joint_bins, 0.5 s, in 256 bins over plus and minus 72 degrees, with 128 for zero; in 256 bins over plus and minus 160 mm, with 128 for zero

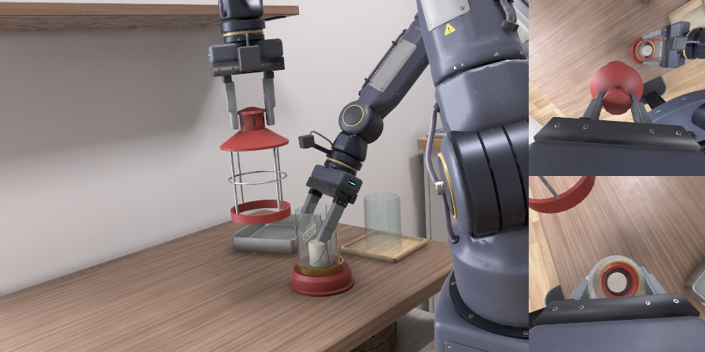R joints -4 42 9 109 5 15 118, 484 -19 109, 23 49 -84, 90 -43 0, 77. L joints -58 36 -58 79 10 81 144, 477 123 336, 0 -1 -100, -62 -78 0, 47. Torso joints 559. Base. Camera -114 749 413, 66 -72 -19, -74 -66 -9

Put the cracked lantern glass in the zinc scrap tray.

122 114 127 125 126 144 137 156 127 129 126 128 129 128 127 85 128 128 128 128
